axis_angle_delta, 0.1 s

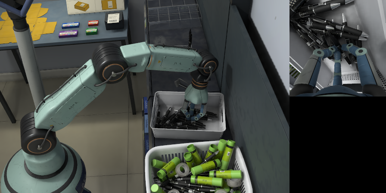R 535 144 27, -20 -15 -97, 90 36 -24, 9, tips 0 -8 147, 16 10 148, -9 5 145. Base. Camera 436 -744 1012, -6 72 -69, 100 1 -8

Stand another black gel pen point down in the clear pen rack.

position: 0.0 0.0 -0.1; rotation: -0.22 0.87 0.44 0.2; gripper: 0.0; thumb: 0.0 0.7 -0.5; index: -1.2 -0.7 -0.6; middle: 0.7 -0.3 -0.4
base: 0.0 0.0 0.0
